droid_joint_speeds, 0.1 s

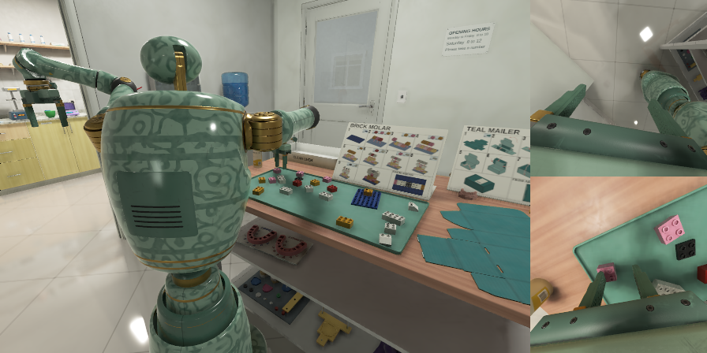R joints 105 34 -111 65 -106 89 51, 625 -285 48, 0 -1 -100, -74 -67 1, 48. L joints 124 12 63 99 13 136 8, 252 580 335, 0 0 -100, 0 -100 0, 110. Torso joints 246. Base. Camera -642 -295 453, 94 7 -34, 7 -100 -2

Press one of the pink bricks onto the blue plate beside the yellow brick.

[-0.08, -0.22, 0.04, -0.28, 0.03, -0.01, 0.01, 0.56, 0.00, -0.01, 0.00, 0.01, -0.01, 0.00, 0.00, 0.00, 0.000, 0.000, 0.000, 0.00]
